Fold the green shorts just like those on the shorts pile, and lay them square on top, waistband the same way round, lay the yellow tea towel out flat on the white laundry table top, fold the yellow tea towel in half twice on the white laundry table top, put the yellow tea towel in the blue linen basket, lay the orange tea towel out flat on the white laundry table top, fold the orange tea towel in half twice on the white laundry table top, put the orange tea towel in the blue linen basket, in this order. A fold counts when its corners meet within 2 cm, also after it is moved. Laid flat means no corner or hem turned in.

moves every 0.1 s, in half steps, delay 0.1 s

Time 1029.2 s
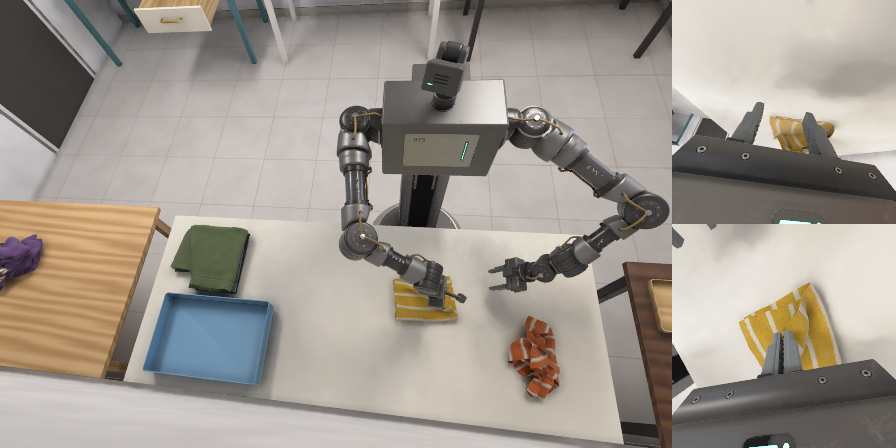C564 R556847336527596505482511402003e486755356 L601852354439579507488500401065e686759375

L474454519503500512505
L479462514501500510500
L485472510501500508500
L491486507
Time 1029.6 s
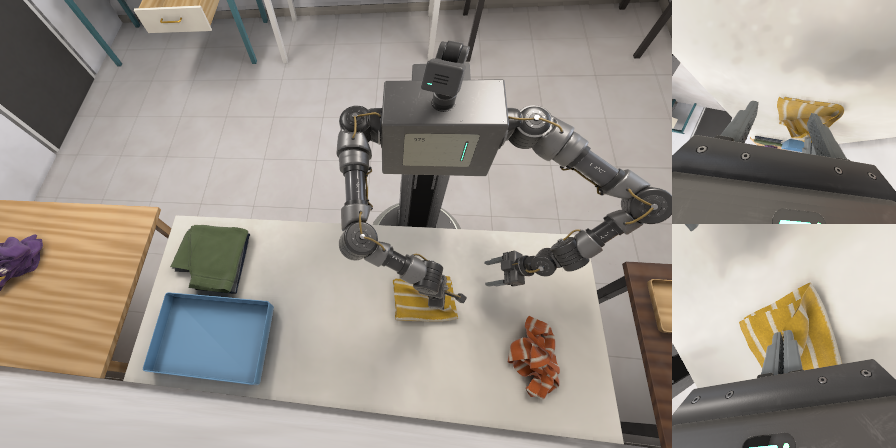C564 R556847336527596505482511402003e486755356 L597845357434575508488500401070e689757377

hold
hold
L500500500
R500500502
R505502506498500502500
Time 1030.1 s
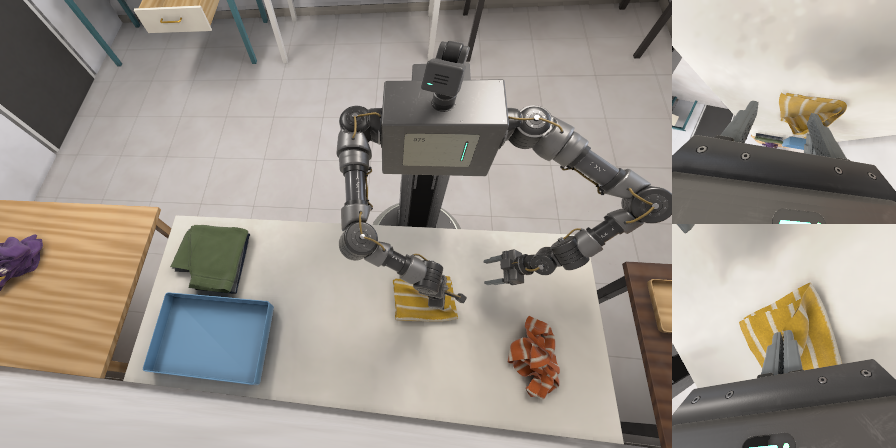C564 R556847336527596505482511402003e486755356 L596844357433574508488500401070e689757377

R511506509496498502500 L502504498500500498500
R518514514496496504500 L504508498500500496500e493494491
R522518518494496505500 L504510498500500496500
R524520520494496505500 L506510495500500496500
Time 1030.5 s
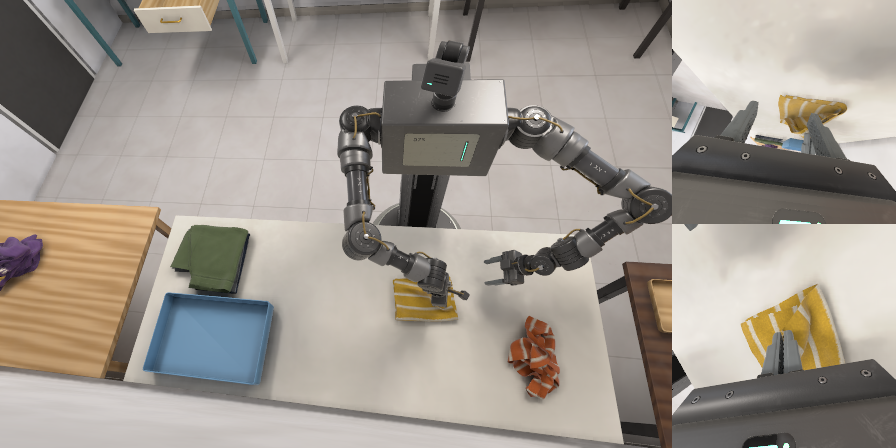C564 R559849339524597503484507402003e490756356 L597845357435575508488500401070e688756376

R522522520494496505500 L508514497499500494500
R520524520492496505500 L510516497
R518524520492496505500 L510516497500500496500
R518524520494496505500 L512516495499500494500
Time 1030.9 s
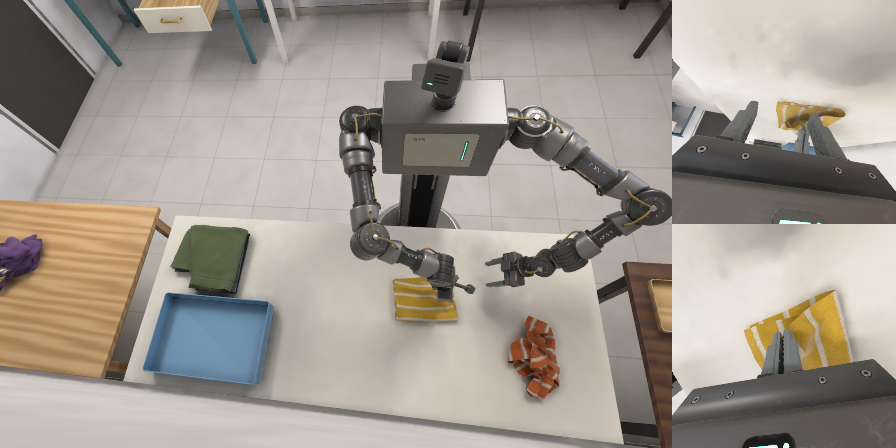C564 R564854343521598499486502401003e496759357 L599849356437577508488500401070e687757375

R518526520496496504500 L514518495497500494500
R516528521498498504500 L518522494497500494500
R514528521 L521524494499500494500
R512528519500500502500 L525524493
